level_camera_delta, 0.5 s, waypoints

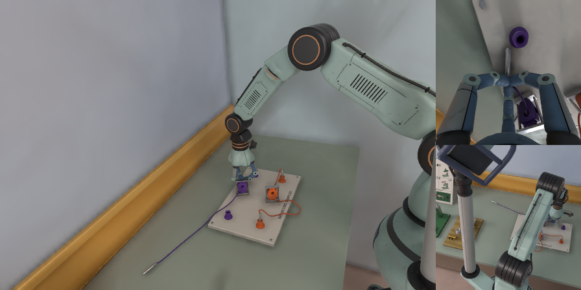R 32 634 879, -1 100 1, 39 1 -92, 0, tips 0 -6 133, 7 5 133, -6 4 133. Base. Camera 1460, -5 47 88, 100 10 0

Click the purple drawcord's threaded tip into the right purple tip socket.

R518443509498541517507t500514489i482488483m517489483 B500500500
